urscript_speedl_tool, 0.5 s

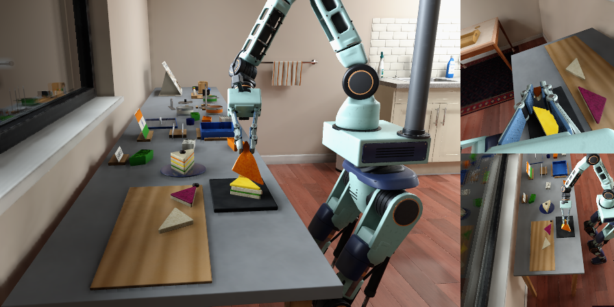R 42 265 1035, 1 64 -77, -100 0 -2, 19. Base. Camera 1270, 0 27 96, 100 0 0

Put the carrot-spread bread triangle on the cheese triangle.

speedl(in_tool([-0.094, -0.004, -0.008, 0.12, 0.00, -0.10]), a=5)
rq_move(221)
set_base([0.000, 0.000, 0.000])
